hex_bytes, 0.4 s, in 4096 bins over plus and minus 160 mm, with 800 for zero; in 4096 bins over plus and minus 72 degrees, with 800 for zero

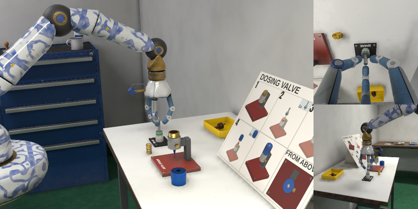R -11 449 1328, 0 100 0, 28 0 96, 23, tips 0 -19 147, 17 10 146, -17 9 147. Camera 1351, -1 28 96, 100 4 0

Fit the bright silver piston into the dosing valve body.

8077F686B800800800F2180084C8007DC7ED8018437DE801
